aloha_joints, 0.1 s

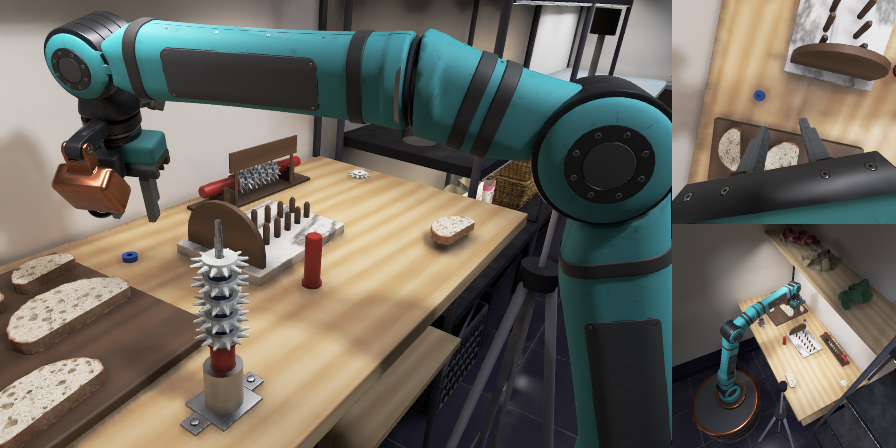R joints -7 13 78 -13 86 -100, 803 36 119, 7 -23 -97, -95 -30 0, 42. Base. Camera 287 556 430, 34 -84 -42, -92 -40 6
[-0.118, 0.228, 1.368, -0.235, 1.498, -1.748, 0.38, 0.000, 0.000, 0.000]

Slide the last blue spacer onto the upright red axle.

[-0.065, 0.300, 1.338, -0.196, 1.454, -1.800, 0.38, 0.000, 0.000, 0.000]
